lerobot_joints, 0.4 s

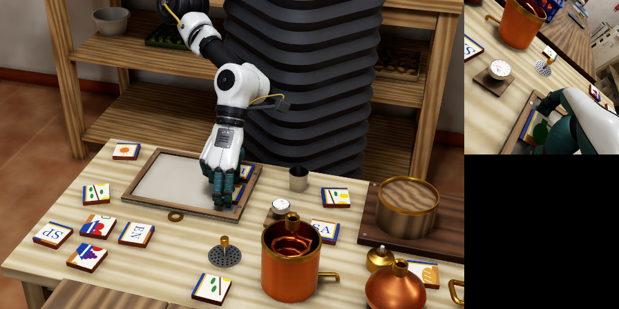R joints -25 20 103 -13 -59 65, 281 -399 785, -3 3 -100, 66 -75 -4, 59, tips 15 8 124, 24 82 126, 6 82 125, -10 42 56, -22 42 51. Torso joints 449. Base. Camera 1187 -937 1579, -71 43 -56, 52 86 0
{"j1.pos": -24.9, "j2.pos": 20.4, "j3.pos": 103.0, "j4.pos": -13.0, "j5.pos": -59.1, "j6.pos": 65.2, "grip.pos": 61, "thumb_x.pos": 14.8, "thumb_y.pos": 8.4, "thumb_z.pos": 124.5, "index_x.pos": 23.6, "index_y.pos": 82.4, "index_z.pos": 125.5, "middle_x.pos": 6.3, "middle_y.pos": 82.4, "middle_z.pos": 125.3, "ring_x.pos": -10.2, "ring_y.pos": 41.7, "ring_z.pos": 56.1, "little_x.pos": -22.0, "little_y.pos": 42.1, "little_z.pos": 50.8, "t1.pos": 448.6, "forward.pos": 0.0, "left.pos": 0.0, "turn_left.pos": 0.0}

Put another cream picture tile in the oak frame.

{"j1.pos": -23.8, "j2.pos": 24.0, "j3.pos": 105.7, "j4.pos": -2.7, "j5.pos": -65.7, "j6.pos": 62.1, "grip.pos": 66, "thumb_x.pos": 15.2, "thumb_y.pos": 7.8, "thumb_z.pos": 124.5, "index_x.pos": 23.5, "index_y.pos": 85.7, "index_z.pos": 125.5, "middle_x.pos": 6.3, "middle_y.pos": 85.7, "middle_z.pos": 125.3, "ring_x.pos": -10.2, "ring_y.pos": 40.5, "ring_z.pos": 61.7, "little_x.pos": -21.0, "little_y.pos": 38.9, "little_z.pos": 58.4, "t1.pos": 448.7, "forward.pos": 0.0, "left.pos": -0.1, "turn_left.pos": 0.0}
